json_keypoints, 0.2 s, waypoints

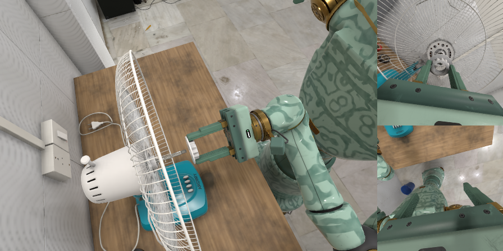R 284 -202 505, 0 0 -100, 0 -100 0, 110. L 573 31 361, 100 0 0, 0 -76 65, 42. Camera 615 191 782, -9 -45 -89, -94 33 -7
{"right": {"points": [284.4, -201.9, 625.2, 284.2, -136.8, 505.3, 284.2, -266.8, 505.1]}, "left": {"points": [452.9, 31.2, 361.0, 572.9, 7.7, 381.6, 572.9, 54.9, 340.8]}}

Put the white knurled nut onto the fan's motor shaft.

{"right": {"points": [284.4, -201.8, 625.1, 284.2, -136.7, 505.2, 284.2, -266.7, 505.0]}, "left": {"points": [474.9, 30.2, 360.5, 594.8, 11.1, 381.7, 595.0, 49.4, 340.3]}}
